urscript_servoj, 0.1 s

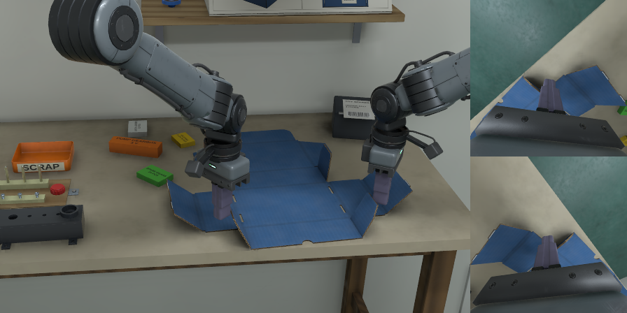R joints -38 21 -35 98 13 -56 -26, 73 -162 66, 0 0 -100, -82 58 0, 0. L joints -36 23 -39 98 11 -56 -21, 73 160 66, 0 0 -100, 82 57 0, 0. Torso joints 727. Base. Camera -969 351 746, 87 -18 -47, -19 -98 2
servoj([-0.6625, 0.3612, -0.6074, 1.7183, 0.2202, -0.9739, -0.4552]) # right
rq_move(255) # right
servoj([-0.6220, 0.4099, -0.6723, 1.7172, 0.1981, -0.9839, -0.3657]) # left
rq_move(255) # left
set_torso([0.727])
set_base([0.000, 0.000, 0.0000])

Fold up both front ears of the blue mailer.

servoj([-0.6409, 0.3286, -0.6592, 1.7107, 0.2540, -0.9846, -0.4628]) # right
rq_move(252) # right
servoj([-0.5972, 0.3732, -0.7238, 1.7068, 0.2350, -0.9966, -0.3771]) # left
rq_move(254) # left
